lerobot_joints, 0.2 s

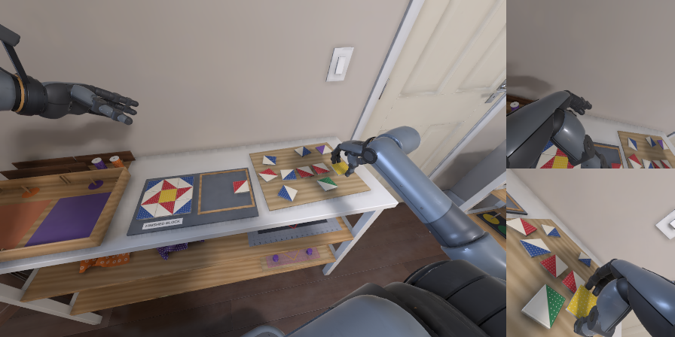R joints -20 54 27 119 54 -65 7, 465 -533 78, 10 -7 -99, 99 -6 11, 50, tips 17 6 123, 26 73 125, 6 72 124, -13 40 60. L joints 52 45 -9 90 -102 78 -122, 607 78 338, -7 -81 -58, -99 -3 17, 96, tips 17 13 122, 29 -106 124, 6 -107 125, -18 -107 121. Torso joints 590. Camera 126 -33 530, 68 -29 -68, -39 -92 0
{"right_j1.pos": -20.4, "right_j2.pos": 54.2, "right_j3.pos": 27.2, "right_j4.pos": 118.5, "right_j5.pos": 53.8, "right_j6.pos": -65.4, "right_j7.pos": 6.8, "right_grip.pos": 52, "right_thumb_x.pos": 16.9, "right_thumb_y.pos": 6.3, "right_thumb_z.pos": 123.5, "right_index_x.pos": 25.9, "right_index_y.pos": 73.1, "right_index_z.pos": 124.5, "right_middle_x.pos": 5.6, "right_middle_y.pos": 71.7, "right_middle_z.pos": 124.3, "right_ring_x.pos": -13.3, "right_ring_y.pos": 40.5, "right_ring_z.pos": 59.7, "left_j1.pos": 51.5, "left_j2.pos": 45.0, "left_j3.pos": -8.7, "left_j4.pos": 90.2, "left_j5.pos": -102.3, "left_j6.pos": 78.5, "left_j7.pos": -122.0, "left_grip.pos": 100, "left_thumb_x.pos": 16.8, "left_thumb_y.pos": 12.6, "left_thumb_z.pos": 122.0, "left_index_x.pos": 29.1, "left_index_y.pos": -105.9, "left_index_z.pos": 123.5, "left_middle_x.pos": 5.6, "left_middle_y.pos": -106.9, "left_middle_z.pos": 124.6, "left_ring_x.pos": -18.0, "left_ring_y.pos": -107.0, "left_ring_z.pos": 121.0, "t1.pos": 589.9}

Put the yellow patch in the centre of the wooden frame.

{"right_j1.pos": -18.3, "right_j2.pos": 50.6, "right_j3.pos": 20.9, "right_j4.pos": 123.3, "right_j5.pos": 39.8, "right_j6.pos": -60.1, "right_j7.pos": 13.8, "right_grip.pos": 36, "right_thumb_x.pos": 16.7, "right_thumb_y.pos": 12.1, "right_thumb_z.pos": 123.7, "right_index_x.pos": 26.0, "right_index_y.pos": 71.0, "right_index_z.pos": 123.8, "right_middle_x.pos": 5.6, "right_middle_y.pos": 68.6, "right_middle_z.pos": 123.6, "right_ring_x.pos": -13.3, "right_ring_y.pos": 41.5, "right_ring_z.pos": 58.7, "left_j1.pos": 51.5, "left_j2.pos": 45.0, "left_j3.pos": -8.7, "left_j4.pos": 90.2, "left_j5.pos": -102.3, "left_j6.pos": 78.5, "left_j7.pos": -122.0, "left_grip.pos": 100, "left_thumb_x.pos": 16.8, "left_thumb_y.pos": 12.6, "left_thumb_z.pos": 122.0, "left_index_x.pos": 29.1, "left_index_y.pos": -105.9, "left_index_z.pos": 123.5, "left_middle_x.pos": 5.6, "left_middle_y.pos": -106.9, "left_middle_z.pos": 124.6, "left_ring_x.pos": -18.0, "left_ring_y.pos": -107.0, "left_ring_z.pos": 121.0, "t1.pos": 589.8}
